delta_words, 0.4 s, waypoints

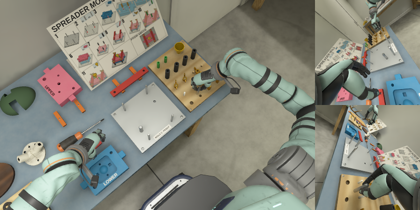R 150 881 387, -1 100 0, -100 -1 0, 0, tips 13 28 104, 14 45 105, 6 36 57. L -194 812 152, 0 100 0, -33 0 -95, 42, tips 13 -12 104, 18 -66 105, 4 -67 105. Base. Camera 959, 0 94 34, 100 0 0

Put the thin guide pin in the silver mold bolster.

R left 85 up 6 near 11 tipaway 0 close 1t501511497i502489496m500500496 L left 1 tipaway 0 open 1t500500500i500500500m500500500
